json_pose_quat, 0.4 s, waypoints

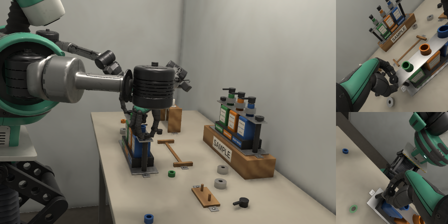R 401 -144 935, 1 0 -100, -100 -1 -1, 23, tips 16 27 124, 23 64 125, 6 66 125, -10 41 65, -21 39 59. L 462 124 936, 0 0 -100, -91 41 0, 26, tips 15 -27 124, 24 -68 125, 6 -68 124, -10 -40 66, -21 -40 59. Base. Camera -45 -1045 1293, 48 83 -27, 87 -49 6
{"right": {"position": [0.401, -0.144, 0.935], "rotation": [0.002, -0.709, 0.705, -0.004], "gripper": 0.023, "thumb": [0.016, 0.027, 0.124], "index": [0.023, 0.064, 0.125], "middle": [0.006, 0.066, 0.125], "ring": [-0.010, 0.041, 0.065], "little": [-0.021, 0.039, 0.059]}, "left": {"position": [0.462, 0.124, 0.936], "rotation": [0.001, -0.543, 0.840, 0.001], "gripper": 0.026, "thumb": [0.015, -0.027, 0.124], "index": [0.024, -0.068, 0.125], "middle": [0.006, -0.068, 0.124], "ring": [-0.010, -0.040, 0.066], "little": [-0.021, -0.040, 0.059]}, "base": [0.000, 0.000, 0.000]}

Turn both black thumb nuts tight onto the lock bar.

{"right": {"position": [0.400, -0.144, 0.935], "rotation": [0.000, -0.535, 0.845, -0.004], "gripper": 0.007, "thumb": [0.016, 0.038, 0.121], "index": [0.023, 0.059, 0.124], "middle": [0.006, 0.059, 0.123], "ring": [-0.010, 0.041, 0.061], "little": [-0.020, 0.039, 0.055]}, "left": {"position": [0.461, 0.124, 0.936], "rotation": [0.001, -0.492, 0.870, 0.001], "gripper": 0.008, "thumb": [0.016, -0.041, 0.121], "index": [0.022, -0.061, 0.124], "middle": [0.006, -0.060, 0.123], "ring": [-0.010, -0.040, 0.062], "little": [-0.020, -0.041, 0.055]}}
